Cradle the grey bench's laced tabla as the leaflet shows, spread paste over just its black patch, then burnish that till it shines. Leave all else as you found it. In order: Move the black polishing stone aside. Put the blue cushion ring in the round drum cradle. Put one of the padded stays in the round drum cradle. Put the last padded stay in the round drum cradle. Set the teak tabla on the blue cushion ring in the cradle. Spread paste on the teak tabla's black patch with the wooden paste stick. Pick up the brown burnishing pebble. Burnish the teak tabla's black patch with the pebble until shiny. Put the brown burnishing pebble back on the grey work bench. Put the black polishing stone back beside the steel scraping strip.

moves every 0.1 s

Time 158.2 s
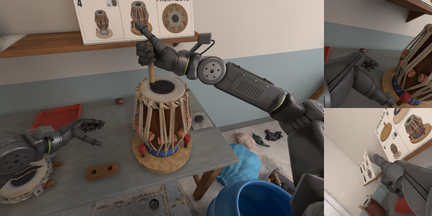C542 R480530333412490453455485588000t556579567i520537549m505534545r490532539l475539551e594566310 L448591321579558517525494403076t513505604i517417606m503417605r489416602l477416588e381590230 E486543

R505500481
R509500483
R512500485
R514500488
R516500490
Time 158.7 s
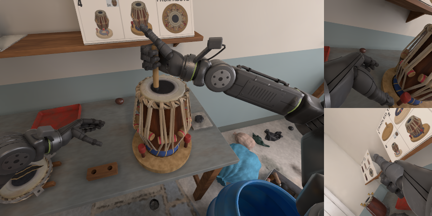C542 R484530327412489453455485588000t556579567i520537549m505534545r490532539l475539552e600562306 L448591321579558517525494403076t513505604i517417606m503417605r489416602l477416588e381590230 E486543

R518500493
R519500497
R518500501
R517500505
R516500509
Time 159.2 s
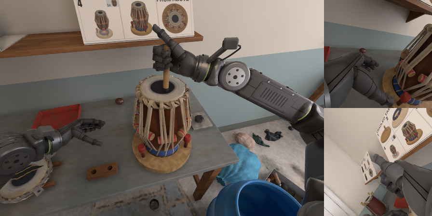C542 R491530327412489453455486588000t556579567i520537549m505534545r490532539l475539552e604567301 L448591321579558517525494403076t513505604i517417606m503417605r489416602l477416588e381590230 E486543

R514500512
R512500514
R509500516
R505500517
R501500518
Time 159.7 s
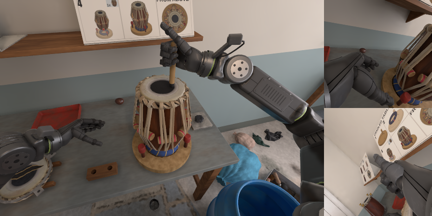C542 R495530333412489453455486588000t556579567i520537549m505534545r490532539l475539552e602573301 L447591321579558517525494403076t513505604i517417606m503417605r489416602l477416588e381590230 E486543

R497500518
R493500516
R490500514
R488500512
R487500508
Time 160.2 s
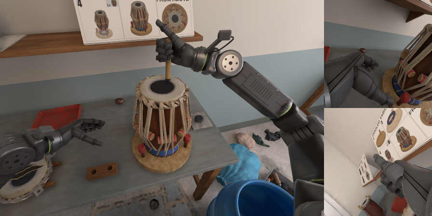C542 R492530340412489453454486588000t556579567i520537549m505534545r490532539l475539552e597575305 L447591321579558517525494403076t513505604i517417606m503417605r489416602l477416588e381590230 E486543

R489500505
R493500501
hold
hold
hold
R500490500
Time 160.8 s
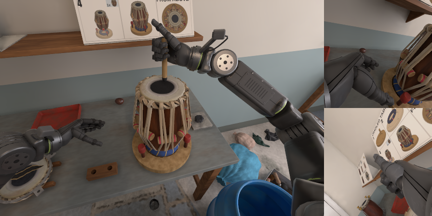C542 R489530341412490453454486588000t556579567i520537549m505534545r490532539l475539552e594574307 L447591321579558517525494403076t513505604i517417606m503417605r489416602l477416588e381590230 E486543

R504482501500501501500
R521480506500505501500
R539487512499509500500i500501498r500501500
R548501522499511500500
R546515531499512500500
